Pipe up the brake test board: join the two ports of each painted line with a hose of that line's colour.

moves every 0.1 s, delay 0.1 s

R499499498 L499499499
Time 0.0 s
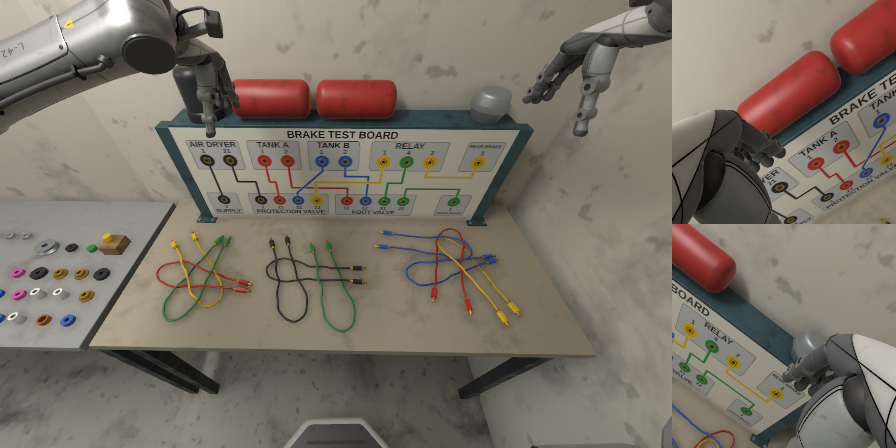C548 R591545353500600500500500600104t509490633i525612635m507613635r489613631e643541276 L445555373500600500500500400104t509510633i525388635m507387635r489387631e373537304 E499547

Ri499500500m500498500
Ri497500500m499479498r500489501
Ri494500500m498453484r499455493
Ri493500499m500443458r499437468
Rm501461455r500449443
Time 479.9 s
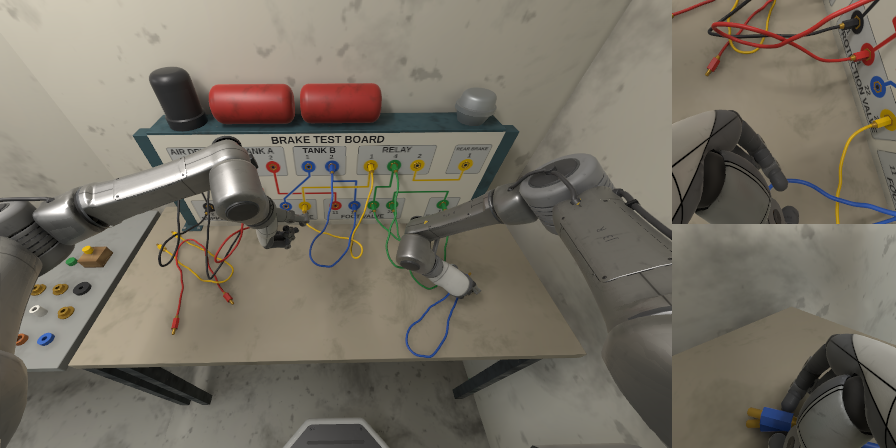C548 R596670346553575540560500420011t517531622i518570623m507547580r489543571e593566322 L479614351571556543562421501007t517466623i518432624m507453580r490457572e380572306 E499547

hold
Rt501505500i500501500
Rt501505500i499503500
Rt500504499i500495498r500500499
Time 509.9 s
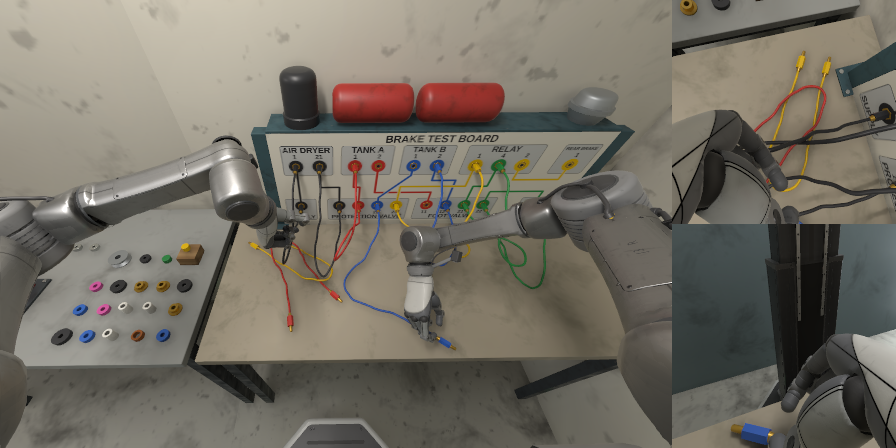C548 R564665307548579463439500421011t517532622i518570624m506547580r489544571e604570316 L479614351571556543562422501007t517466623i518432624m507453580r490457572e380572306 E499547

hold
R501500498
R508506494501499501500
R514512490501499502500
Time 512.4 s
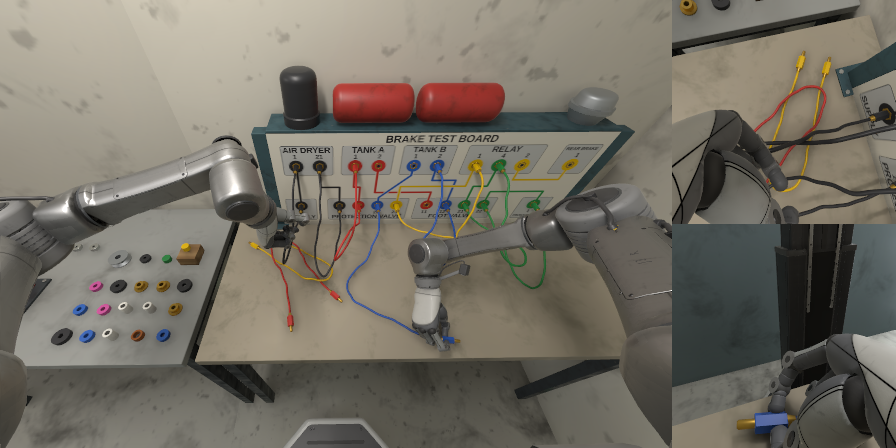C548 R569672304547581465440500420000t518538622i529560622m507547573r489544565e607573313 L479614351571556543562421501007t517466623i518432624m507453580r490457572e380572306 E499547

R500476499t500508497i496493497m500500497r500501497
R500480499t500504499i499496498m500501498r500501498
Rm500501500r500501501
R500497499t500504499m500501502r500500503
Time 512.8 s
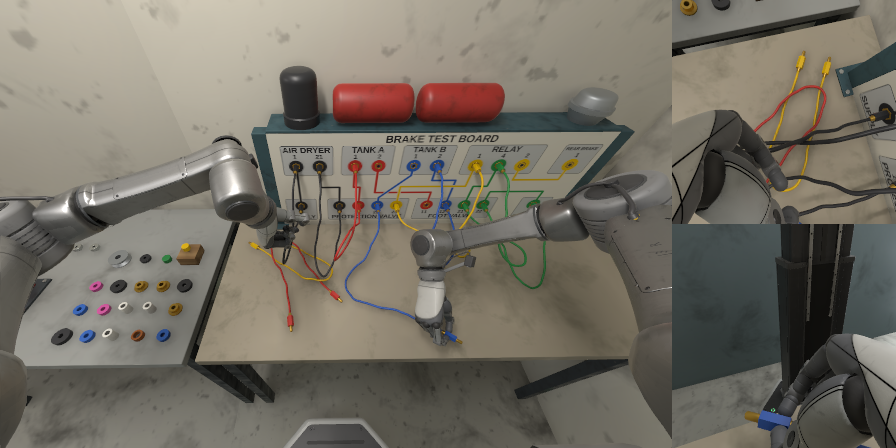C548 R569663304547581465441500420001t518538622i519563623m507547569r489545561e610566313 L479614351571556543562421501007t517466623i518432624m507453580r490457572e380572307 E499547

Rt500505498i501495498
Rt500506498i501494498r500500501
R500495499500499500500t500507497i501493497r500500499
R499486501500498500500t500508498i501492497m500500499
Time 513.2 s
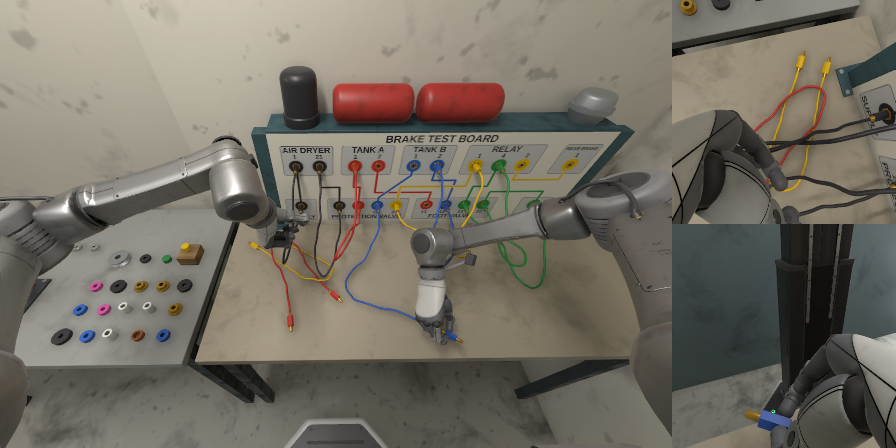C548 R569663304547581465440500420001t518538622i519563623m507548571r489545564e610566313 L479614351571556543562422501007t517466623i518432624m507453580r490457572e380572306 E499547

R499479503501493500500t500509497r500501498
R498477506502486500500t501509497i502491496m500500498
R497478508502482500500t500511496i502489495r500501498
R496478510502480500500t500511496m500501498e481480514
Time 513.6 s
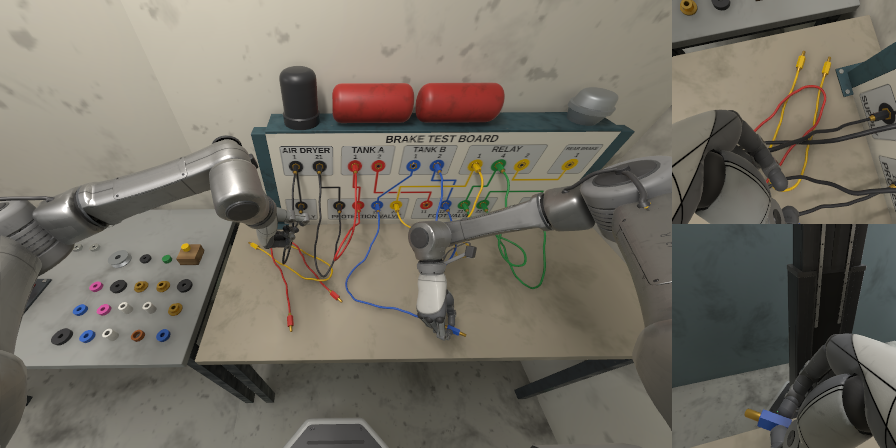C548 R569655306551582473452501412001t518538622i519562624m507548569r489546561e608559316 L479614351571556543562422501007t517466623i518432624m507453580r490457572e380572307 E499547

R496478513502480501500t501511496e481479513
R496477516502480501500t500511496i502490495
R496478518502480501500t500510497i502491496
R496479519502480501500t500510497
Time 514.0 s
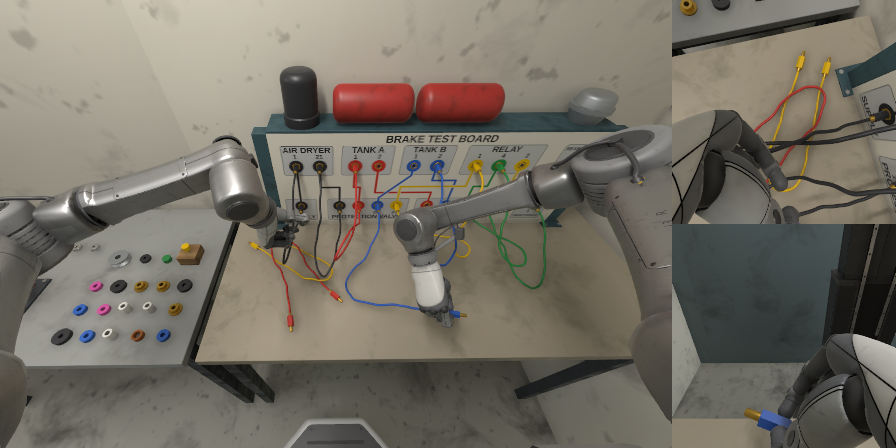C548 R568647312555583489475503403001t518538622i519562623m507549568r489547560e603552319 L479614351571556543562421501007t517466623i518432624m507453580r490457572e380572306 E499547

R496479522502480501500t500510496
R496479524502480501500t500510496
R496480526502480501500t500510496
R496480527502480501500t500510496
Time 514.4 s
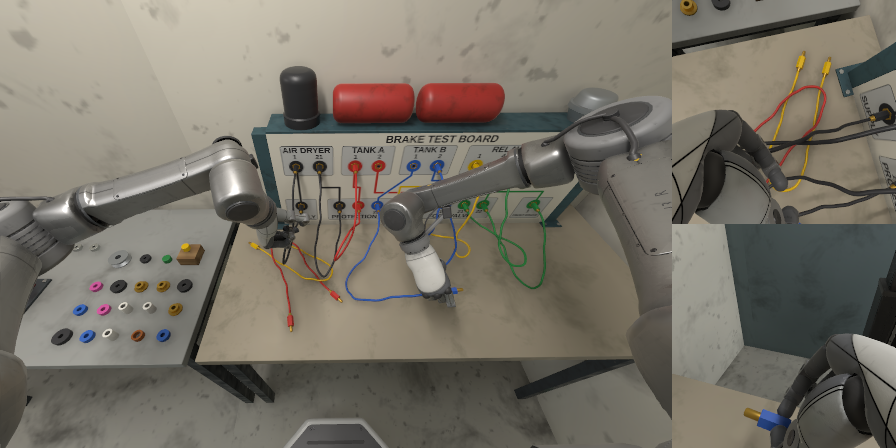C548 R567639322553584507504506400001t518538622i520562624m507549568r489547560e596544323 L479614351571556543562421501007t517466623i518432624m507453580r490457572e380572306 E499547

R496480528502480501500t500510496
R496481529501480501500t500512495i501489494
R496481530501480502500t500514494i502487493
R497482531501480502500t500512495i502489494
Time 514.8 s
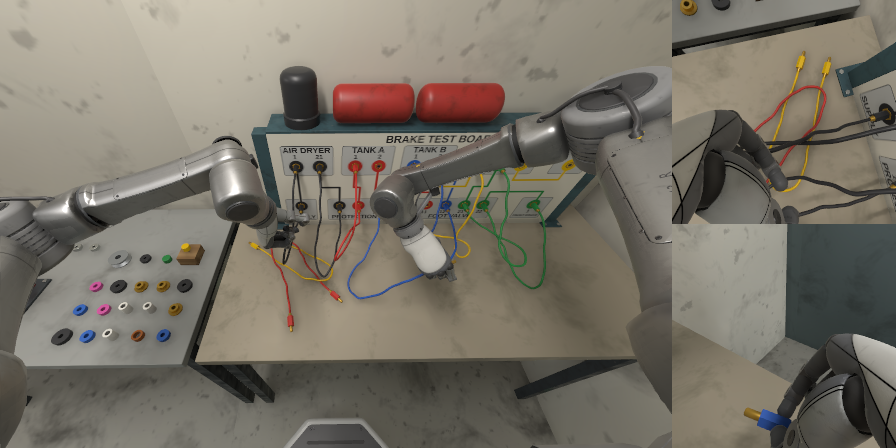C548 R565631335547585523532508406001t518538622i519562624m507549568r489547560e591537324 L479614351571556543562421501007t517466623i518432624m507453580r490457572e380572306 E499547

R497483532502480502500t500514494i502487493
R497483533502480502500t501516493i503485492
R497483533501480502500t501518492i504483490
R497484533501480502500t501520491i504481489
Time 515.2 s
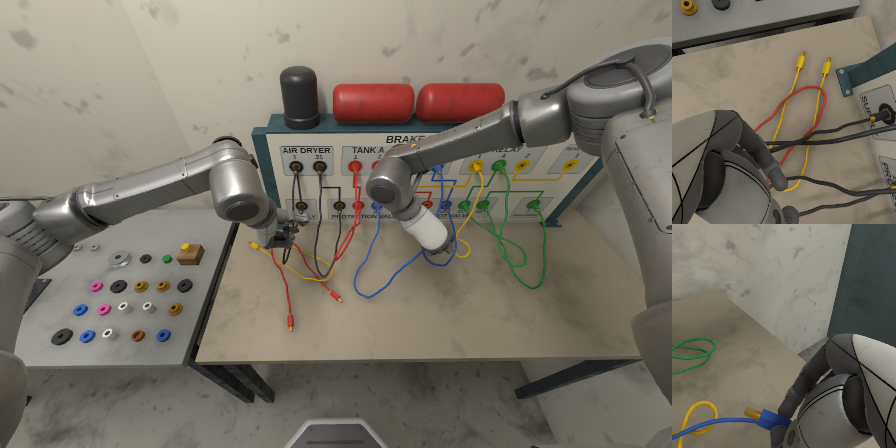C548 R563624349536586537557511419001t518538622i519562623m507549568r489547560e589530324 L479614351571556543562421501007t517466623i518432624m507453580r490457572e380572306 E499547

R497486533501479502500t501521490i504480488e496486498
R498486533500479503500t501521490e499486497
R498487533500480503500t501521490
R498488532500480503500t501521491
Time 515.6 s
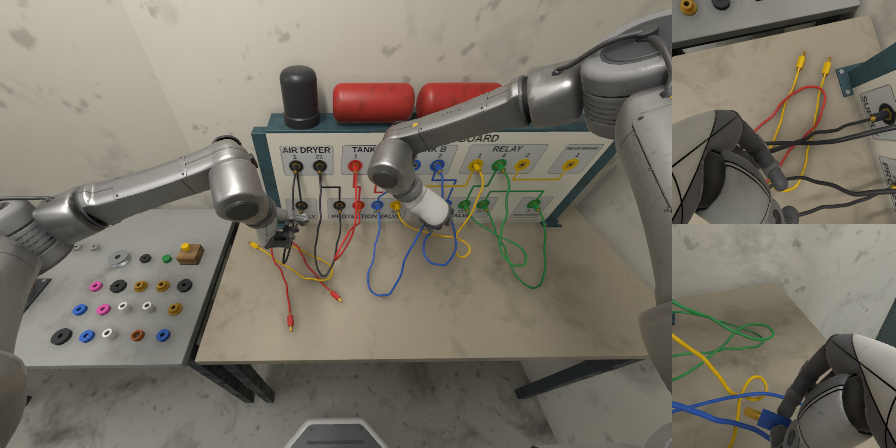C548 R562618364521587545578513439001t518538622i520562623m507549568r489547560e588523323 L479614351571556543562421501007t517466623i518432624m507453580r490457572e380572306 E499547

R499489531501480502500t501521491
R499489531501480502500t501521491
R499491530500480503500t501521490
R499492529499480503500t501521490
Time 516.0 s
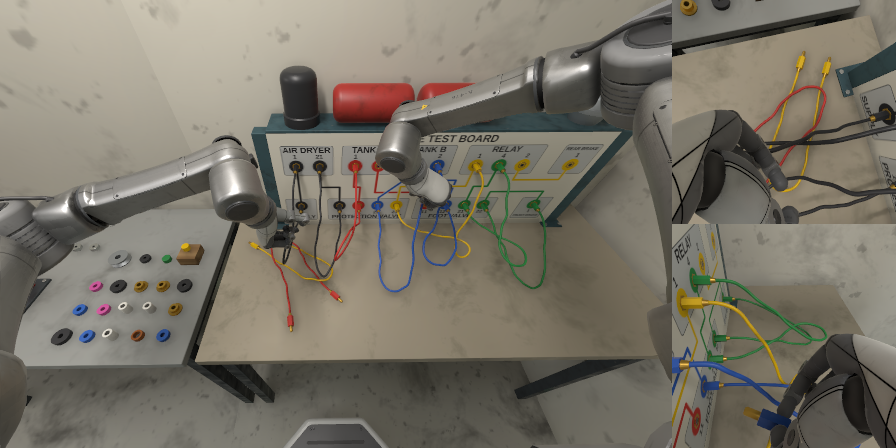C548 R560614378505587548592516463001t518538622i520562624m507549568r489547560e590520322 L479614351571556543562421501007t517466623i518432624m507453580r490457572e380572306 E499547

R501493527499480502500t501521490
R501495526500480502500t501521490
R501496524500483502500t501521490
R501497522500490502500t501521491
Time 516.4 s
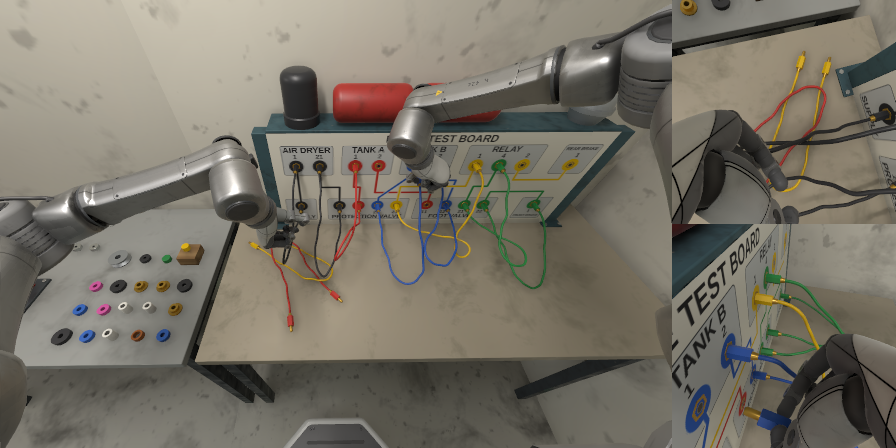C548 R559611390488588545598518490001t518538622i520562624m507549568r489547560e593519320 L479614351571556543562421501007t517466623i518432624m507453580r490457572e380572306 E499547

R500498515500496501500t501521491
R499499507t501521490
Rt501521490
Rt501521490
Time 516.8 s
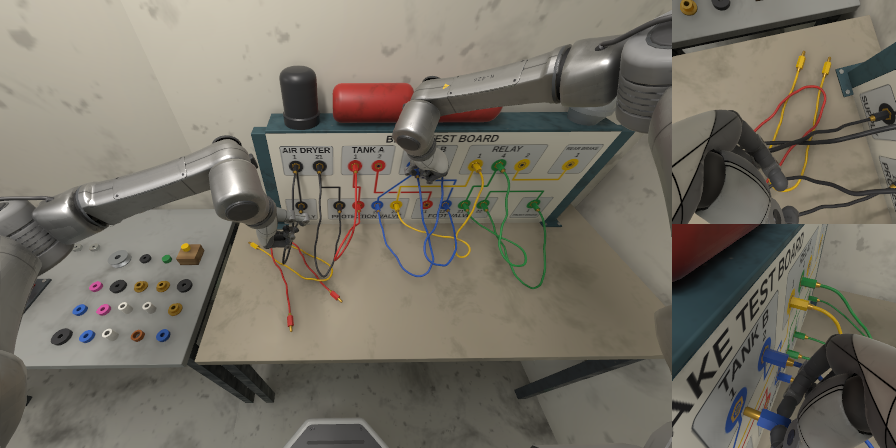C548 R559611397483588543598519499001t518538622i520562624m507549568r489547560e593520320 L479614351571556543562422501007t517466623i518432624m507453580r490457572e380572306 E499547

Rt501521490
Rt501521490
Rt501521490
Rt501521490
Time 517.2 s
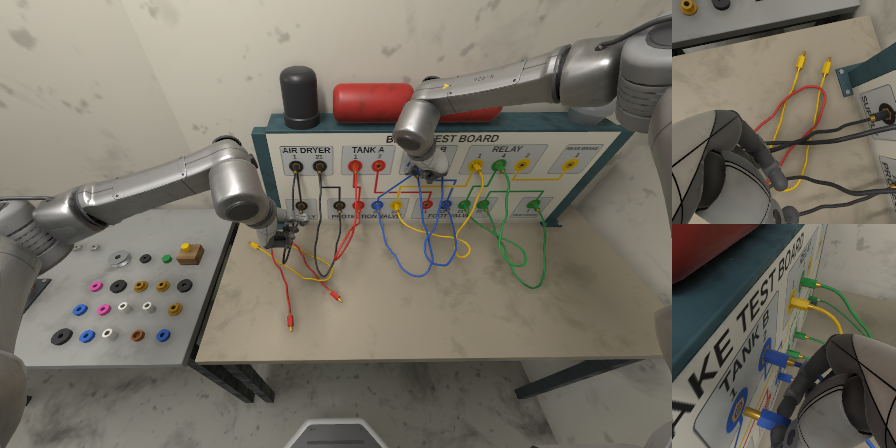C548 R559611397483588544598519499001t518538622i520562624m507549568r489547560e594520320 L479614351571556543562421501007t517466623i518432624m507453580r490457572e380572306 E499547

Rt501521490
Rt501521490
Rt501521491
Rt501521491
Rt501521490
Rt501521490
Rt501521490
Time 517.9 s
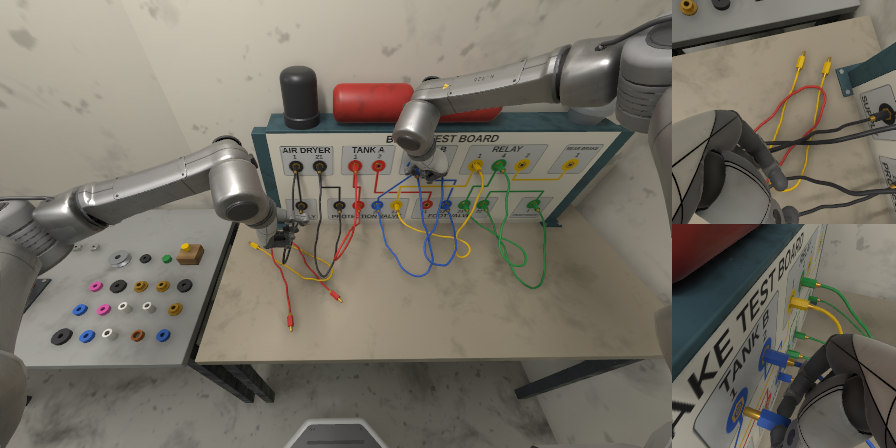C548 R559611397483588544598519499001t518538622i520562624m507549568r489547560e594520320 L479614351571556543562421501007t517466623i518432624m507453580r490457572e380572306 E499547

Rt501521490
R501499499498500500500t501521490
R501500501491501500500t501521490
R500500502488501500500t501521490
R499499502492501500500t501521490
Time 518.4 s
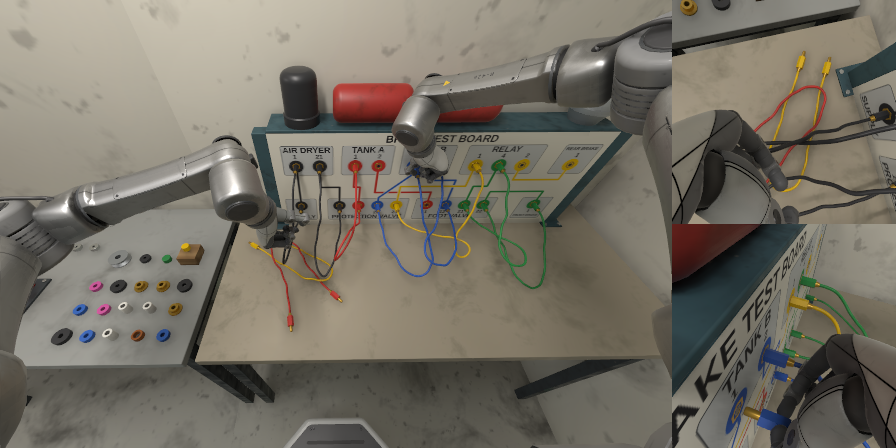C548 R560611397483592535598519496001t518538622i520562624m507549568r489547560e592522321 L479614351571556543562422501007t517466623i518432624m507453580r490457572e380572306 E499547

R499499501t501521490
R501498501500500500500t501521490
R501499502t501521491i503481489
R501499502t501521491
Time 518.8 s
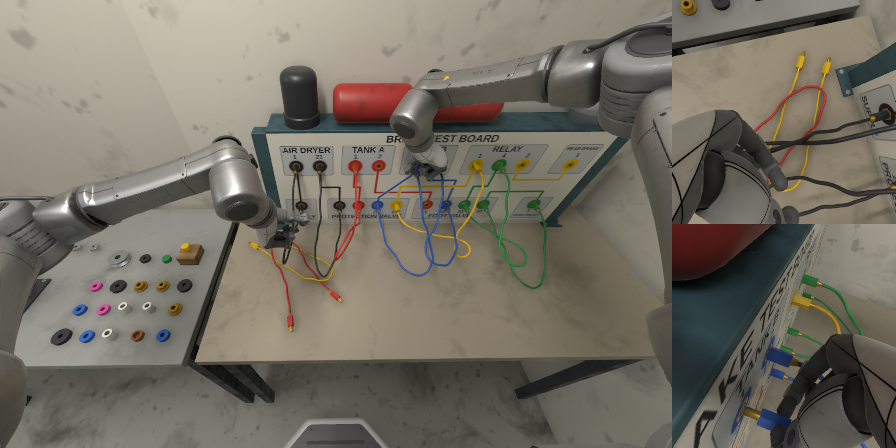C548 R559611398483593533598519495001t518538622i520562624m507549568r489547560e591523322 L479614351571556543562421501007t517466623i518432624m507453580r490457572e380572306 E499547

R500499503t501521490
R500499503t501521490
R500499504t501521490
Rt501521490
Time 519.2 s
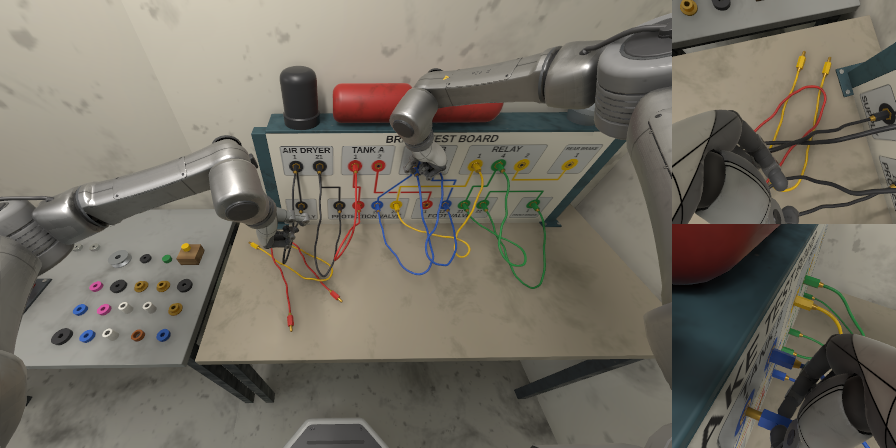C548 R560611400483593533598519495001t518538622i519562623m507549568r489547560e591523323 L479614351571556543562421501007t517466623i518432624m507453580r490457572e380572307 E499547

Rt501521490
Rt501521490
Rt501521490
R500499500t501521491
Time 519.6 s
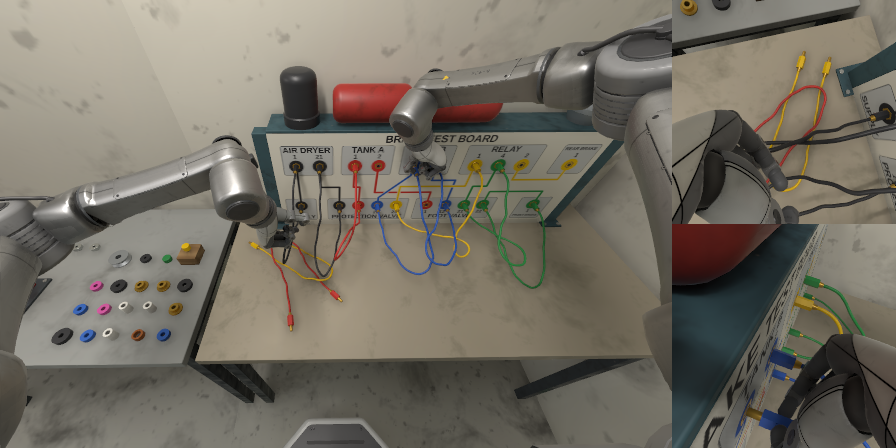C548 R560611400483593533598519495001t518538622i519562623m507549568r489547560e590524323 L479614352571556543562421501007t517466623i518432624m507453580r490457572e380572307 E499547

R500499494t500521491
R500499490t500521490
R500499491t500521490
Rt500521490
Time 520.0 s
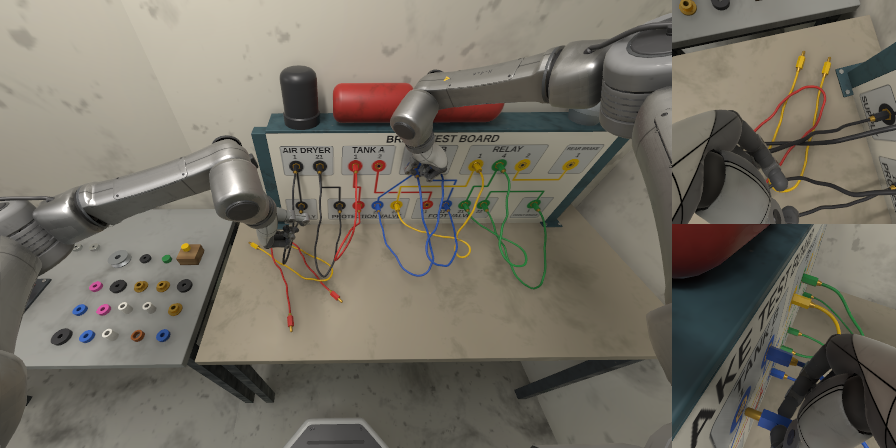C548 R559611397483593533598519495001t518538622i519562624m507549568r489547560e591523321 L479614351571556543562421501007t517466623i518432624m507453580r490457572e380572306 E499547

Rt500521490
Rt500521490
Rt500521490
Rt500521490
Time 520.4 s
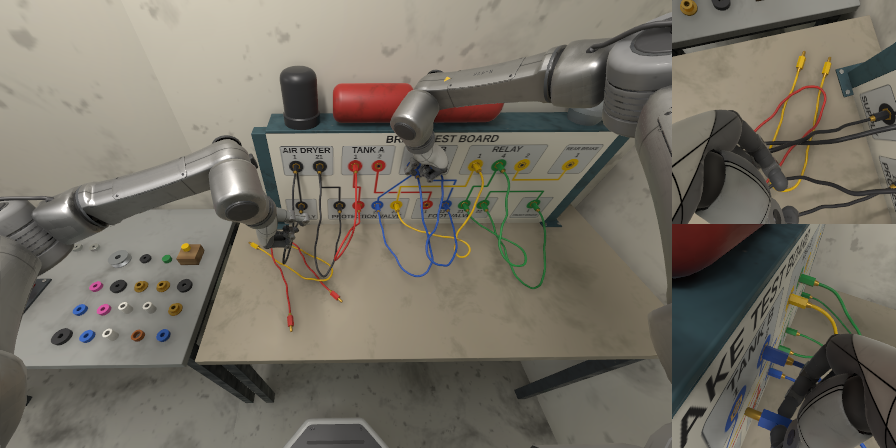C548 R559611397483593533598519495001t518538622i519562624m507549568r489547560e592522321 L479614351571556543562421501007t517466623i518432624m507453580r490457572e380572306 E499547

R500499499t500521490
R499498501501500500500t500521490
R499497503502500500500t500521490
R499498504t500521490
R500499503t500521490
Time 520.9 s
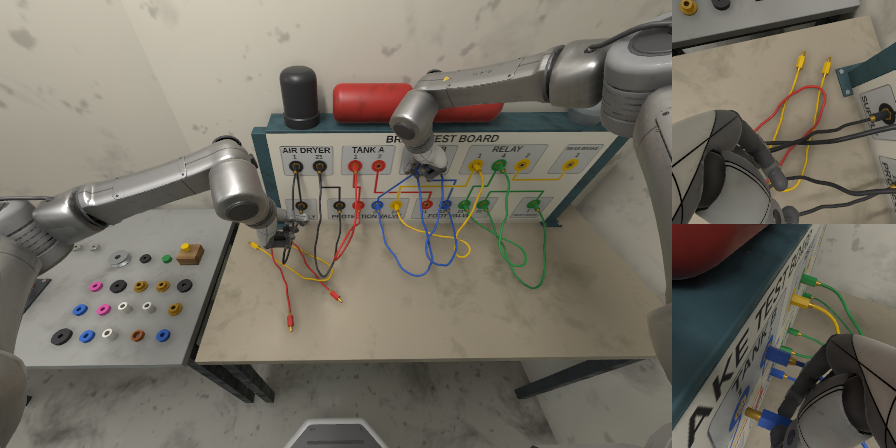C548 R559611398483592534598519496001t518538622i519562624m507549568r489547560e591523322 L479614351571556543562421501007t517466623i518432624m507453580r490457572e380572306 E499547

R500499503t500521490
R500499503t500521490
R500499503t500521490
R500499502t500521490
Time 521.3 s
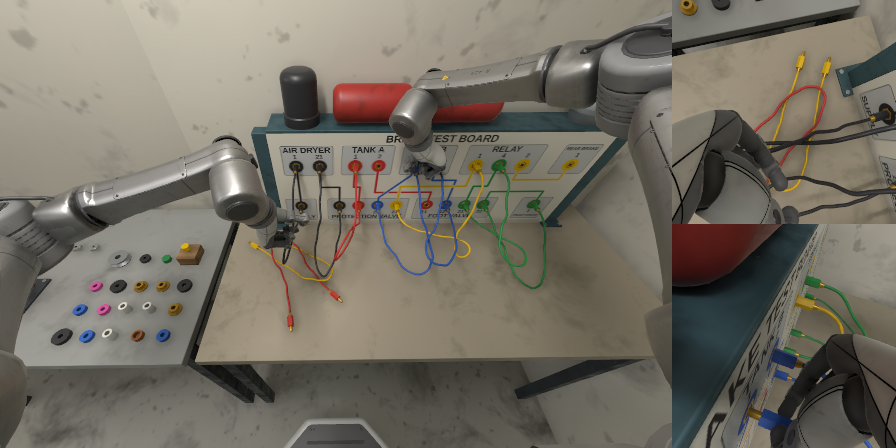C548 R559611400483592534598519496001t518538622i519562624m507549568r489547560e590523322 L479614351571556543562421501007t517466623i518432624m507453580r490457572e380572306 E499547

Rt500521490
Rt499521490
Rt499521490
Rt499521490
R500499500502500500500t501528486i506474483
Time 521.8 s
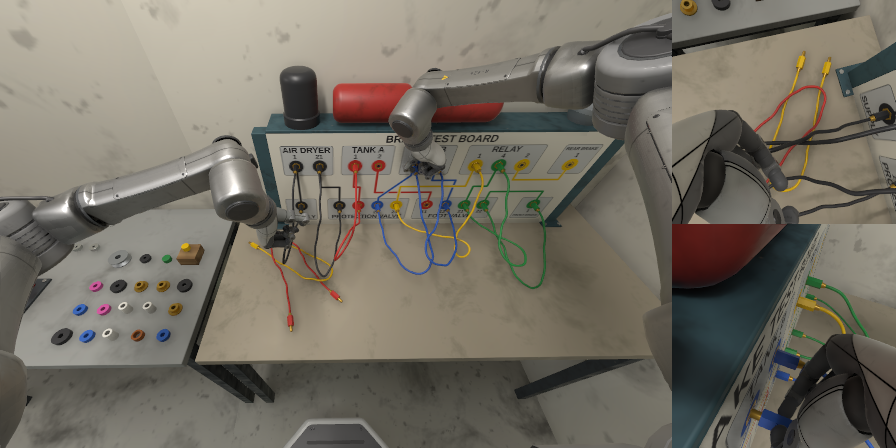C548 R559611400483592535598519496001t518538622i519562624m507549568r489547560e590524323 L479614351571556543562421501007t517466623i518432624m507453580r490457572e380572307 E499547

R501498500507501500500t502533481i507470477
R501498501510502500500t502534480i507469477e499496499
R501498505t502535480i507468476
R501497510503501500500t502535480
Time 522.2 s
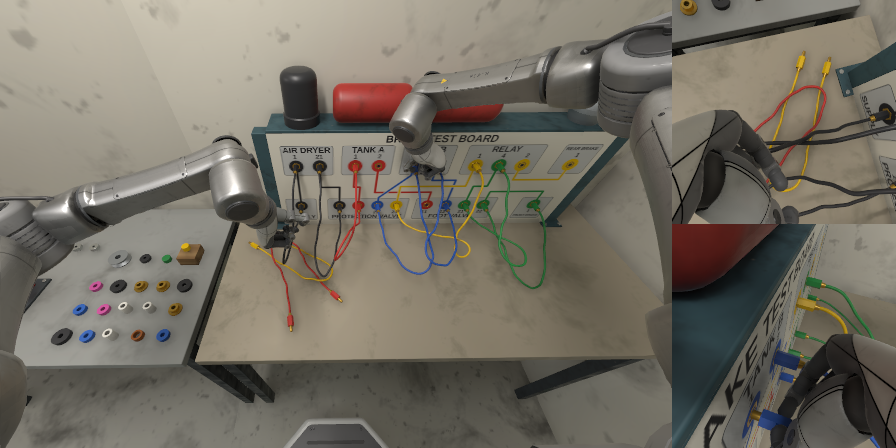C548 R559611401484589543598520496000t518539622i519562624m507549568r489547560e590522322 L479614351571556543562421501007t517466623i518432624m507453580r490457572e380572306 E499547

R502496513t502534480
R502497515t502534480
Rt505534480i508468476
Rt505534480
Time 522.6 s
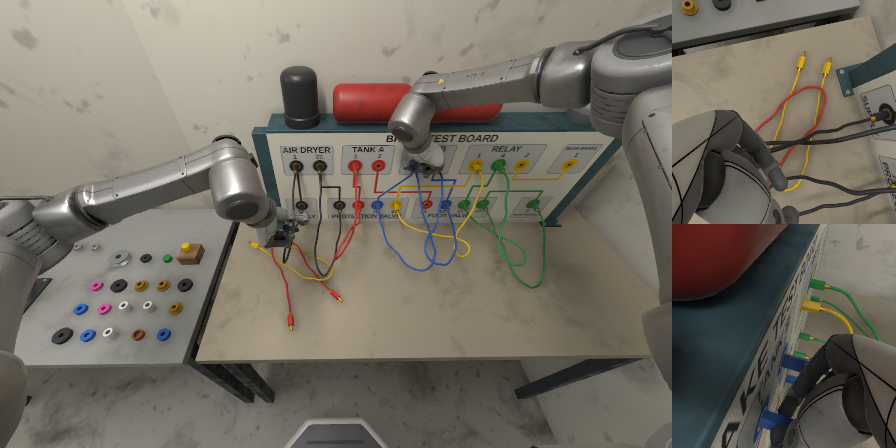C548 R559611404484589543598519496000t518539622i519562624m507549568r489547560e589523324 L479613352571556543562421500007t517466623i518432624m507453580r490457572e381572308 E499547

Rt505534480
Rt505534480
R502498507t505534480
R502498502t505534480
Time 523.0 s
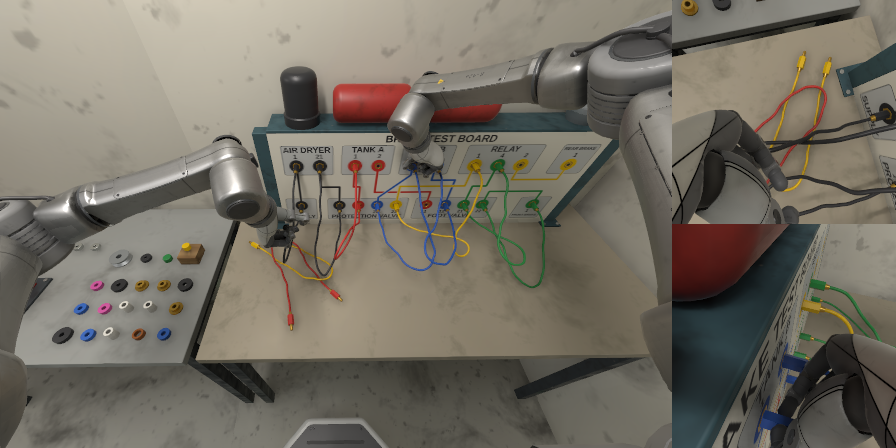C548 R559611405484589543598519496000t518539622i519562624m507549568r489547560e589524325 L479614352571556543562421501007t517466623i518432624m507453580r490457572e381572308 E499547

R502498499t502522490i504479487
Rt501504499i501496499
R501498499t500499500i500501500
hold
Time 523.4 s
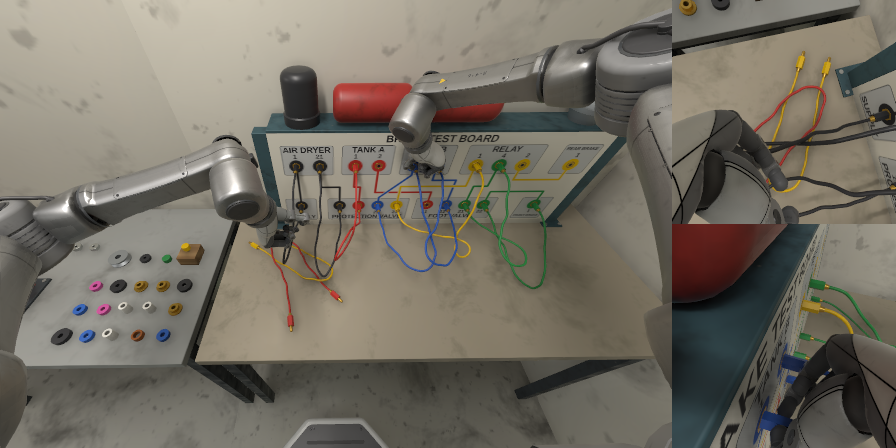C548 R560610403484589544598520496001t518538623i519562624m507549568r489547560e590523322 L479614351571556543562421501007t517466623i518432624m507453580r490457572e380572307 E499547

Rt500499500i500501500
Ri500501500
Rt499496500i499504500
Rt499494499i499507499m500499505r500498504
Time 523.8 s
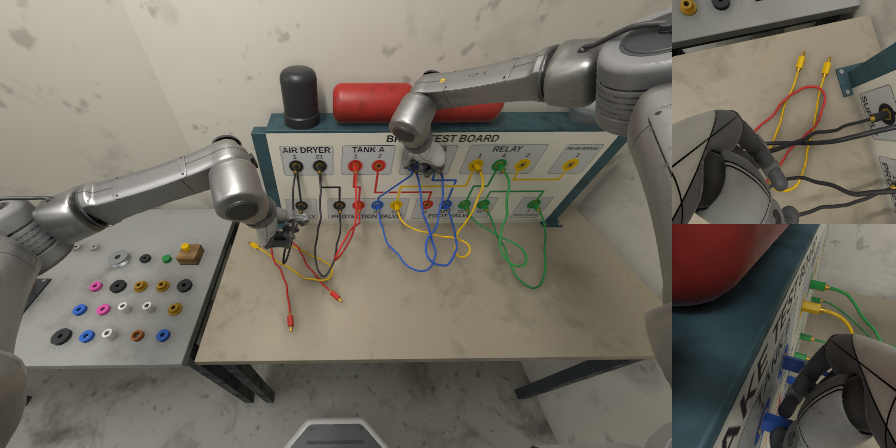C548 R560610403484588544598520496004t517536623i519564624m507549568r489547560e590522322 L479614351571556543562421501007t517466623i518432624m507453580r490457572e380572306 E499547

Ri499505500m500499506r500497507
Rt500498500m500500506r500497507
Rm500500506r500499506
Rt500501500m500499506r500500504
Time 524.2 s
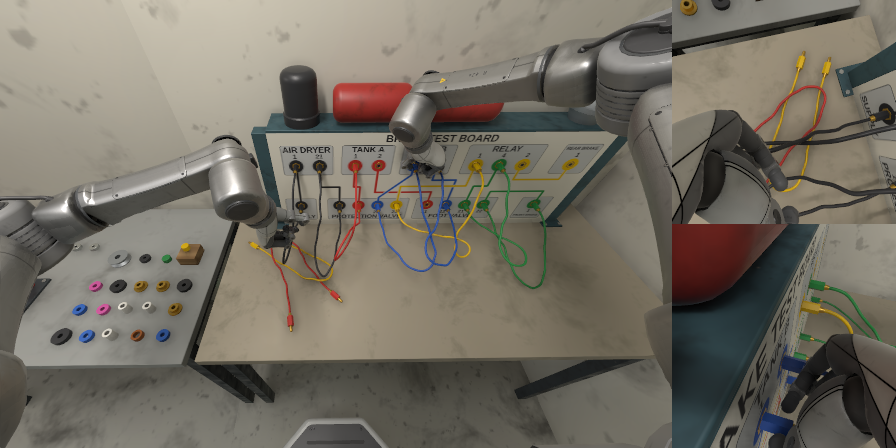C548 R560610403484588544598520496012t516531622i518570624m507548574r489543568e590522322 L479614351571556543562421501007t517466623i518432624m507453580r490457572e380572306 E499547

Ri500499500m500500502
Rm500500502
Rm500500502
R501496497 L500497497t500502500i500498500
R502489491 L499492493500498501500t500503500i500497500
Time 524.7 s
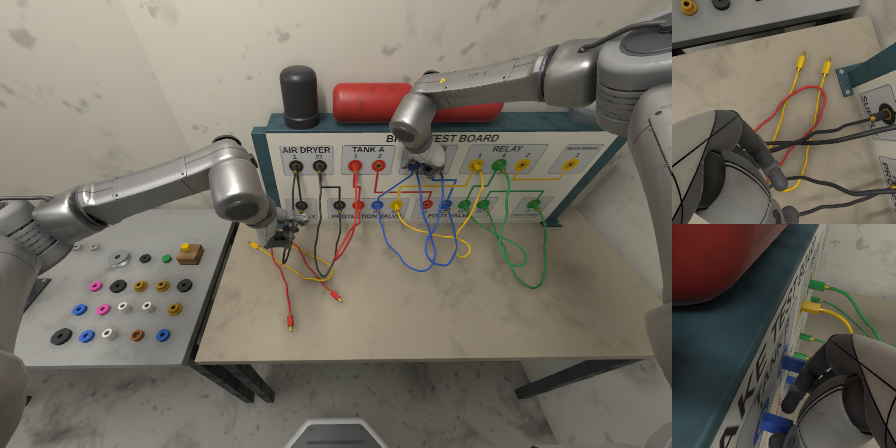C548 R560610403484588544598520496010t517532622i518570624m507547580r489543571e590522322 L479614351571556543562421501007t517466623i518432624m507453580r490457572e380572306 E499547

R504484482 L499489490500494502500
R505486468 L500491490500488503500
R506493456500499502500 L502495491500483504500
R508499451500499503500 L503498493500481505500
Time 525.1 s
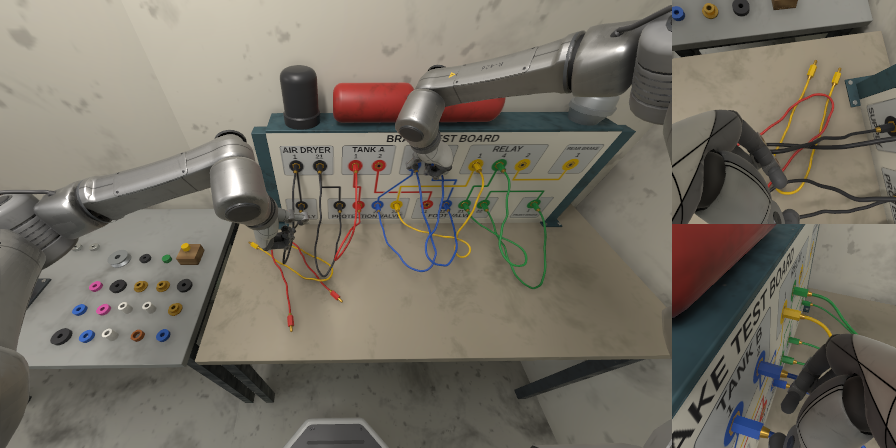C548 R561605394484588544598520496010t517532622i518570624m507547580r489543571e595517319 L478611348564558551564423508011t517468623i518430624m507453580r490457572e382570308 E499547

R511503451499499504500e525490483 L503499493499481506500
R514506452499500504500 L502499494499481506500e528495519
R516507452499500504500 L501500493498481506500e527484520
R520509453499499505500 L501500493498480505500e525477520
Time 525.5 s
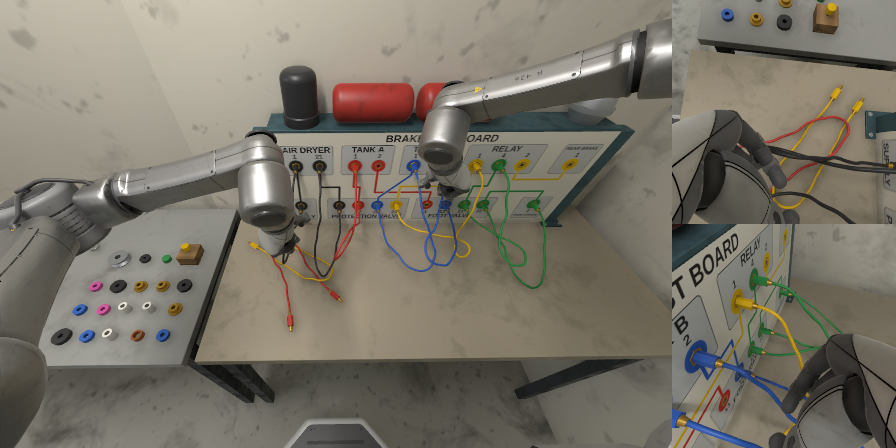C548 R566607372478587545597526497010t517532622i518569624m507547580r489543571e609511308 L478611346540563566564429529011t516468623i518429624m507453580r490457572e395568317 E499547

R523510455499499506500 L501500493498480505500e525476518
R527512457499499506500 L501501493498481505500e525476516
R527511463499498506500 L501501493497481505500e525474515
R522509473500498507500 L500502493496481504500e524474513
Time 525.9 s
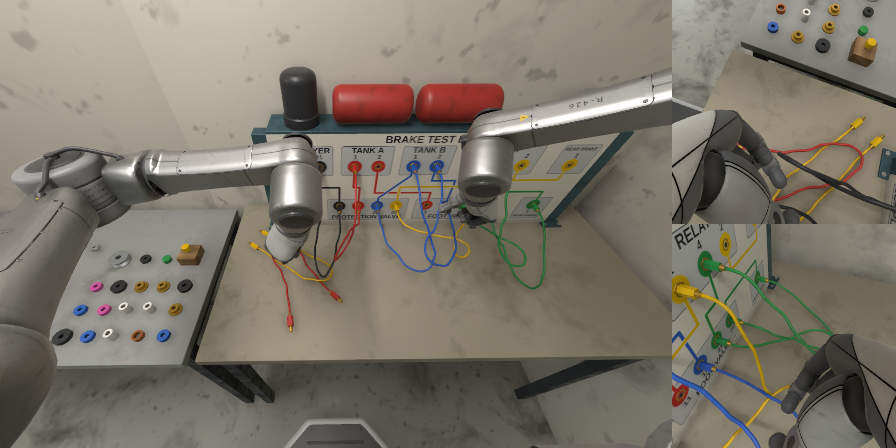C548 R574612356471585544594533499010t517532622i518569624m507547580r489543571e620512299 L477612344519567572560434545011t516469623i518429624m507453580r490457572e402561323 E499547

R514505484500499506500 L500502494496481504500e523477511
R505502492 L499503494496481504500e524479509
L498504494496481504500e521478508
L498504495496481503500e521479507
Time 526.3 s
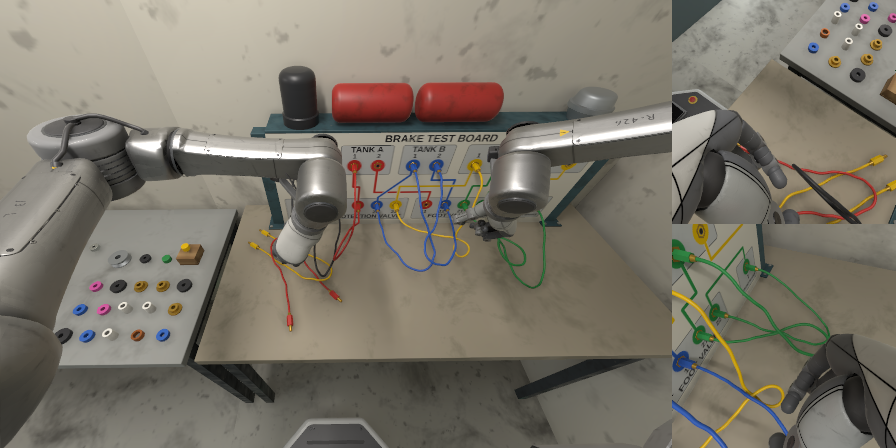C548 R579614351465583544592539500010t517532622i518569624m507547580r489543571e629514289 L476613342495571571548440564011t516469623i518429624m507453580r490457572e412551328 E499547

L499504494496481503500e520481505
L500504494496481503500e517489504
L499505494495481502500e511503503
Re499501502 L498505494495481502500e508503502
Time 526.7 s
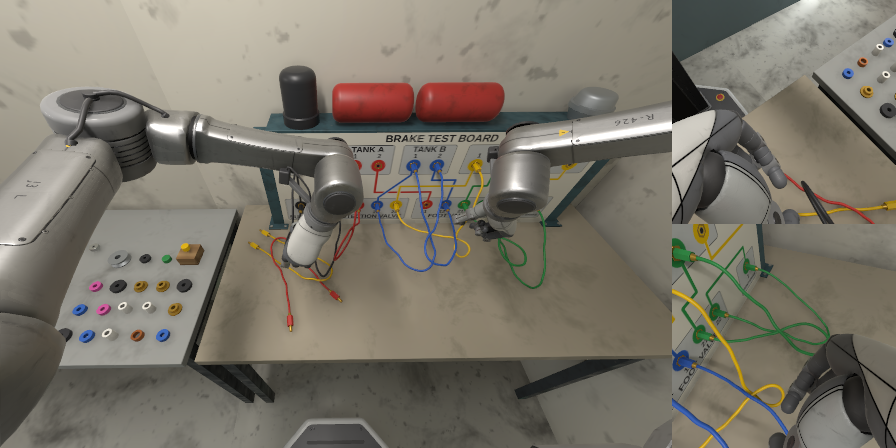C548 R579614351465583544592539500010t517532622i518569624m507547580r489543571e628513290 L475616339471574561529447579011t516469623i518429624m507453580r490457572e421544330 E499547

L497506494495481502500e508500502
Re499503501 L498507495495482501500e506503501
L498506495495481501500
L498509494495481501500
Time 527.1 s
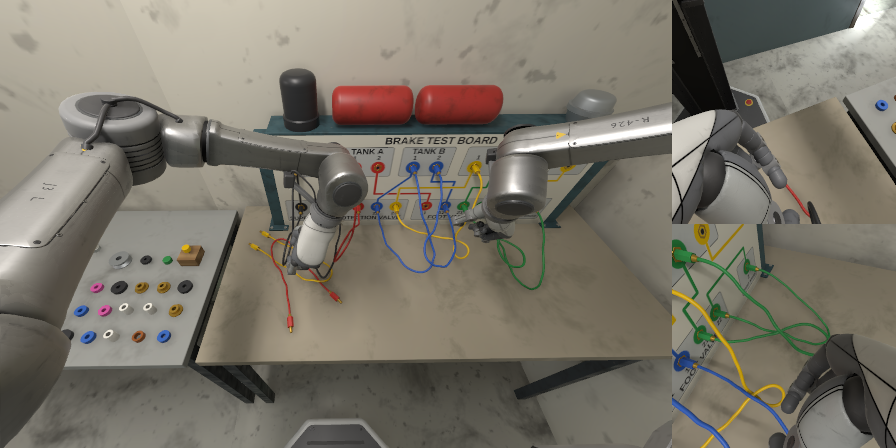C548 R579614351465583543592539500010t517532622i518569624m507547580r489543571e629513290 L474619337454577545507453588011t516469623i518429624m507453580r490457572e423545330 E499547

L498506495495481501500
R499499499 L497508495495481500500
L496508496495481500500
L496509496495482500500
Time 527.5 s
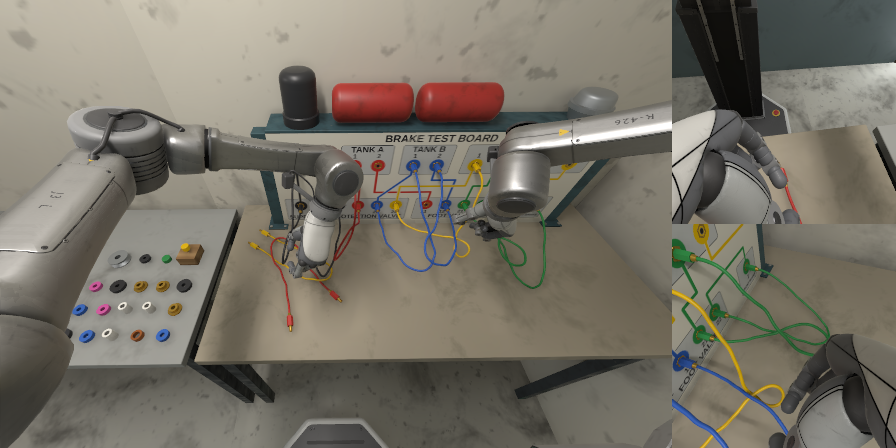C548 R579614351465583544592539500010t517532622i518569624m507547580r489543571e629513289 L473622334444579524483460590011t516469623i518429624m507453580r490457572e421551330 E499547

L497509496496482499500
L497510495496481499500
L496510495495481499500
L496511496495481498500
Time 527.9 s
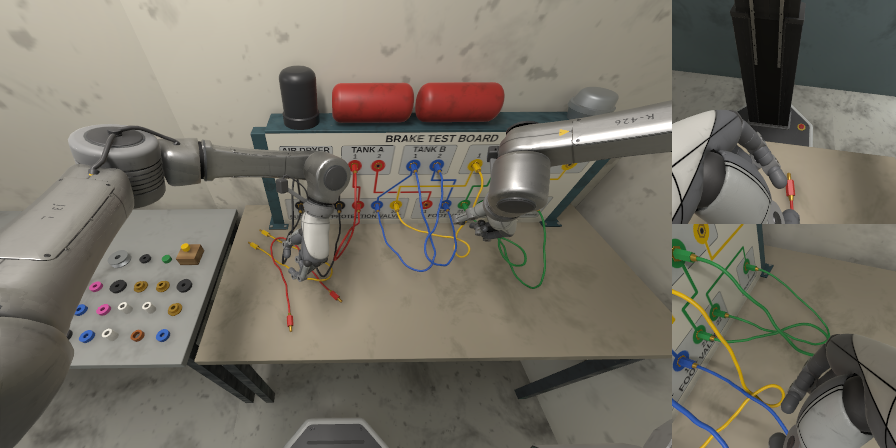C548 R579614351465583544592539500010t517532622i518569624m507547580r489543571e629513289 L472626332440580506462465586011t516469623i518429624m507453580r490457572e419555329 E499547

L496510496495481498500
L495511496496481498500
L495511496496481497500
L495511496496481497500
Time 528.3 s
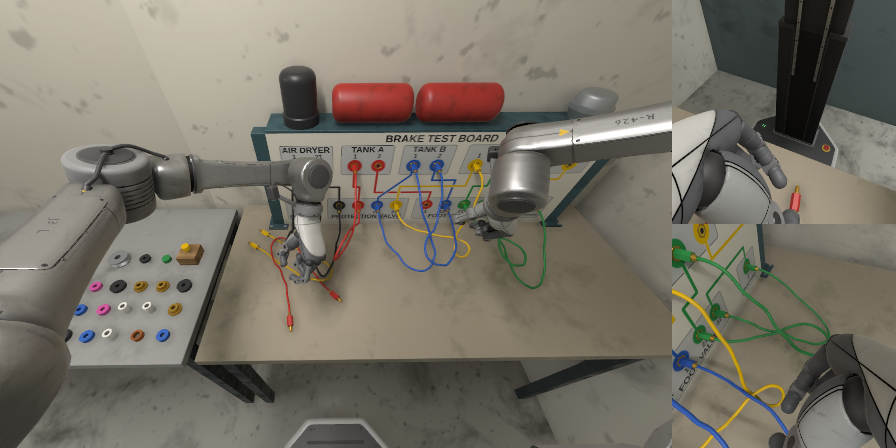C548 R579614351465583544592539500010t517532622i518569624m507547580r489543571e629513289 L471631330445581482436473572011t516469623i518429624m507453580r490457572e411563326 E499547

L495512496496481497500
L495512496496482497500
L495512497496481496500e481521487
L495513497497481496500e480522485
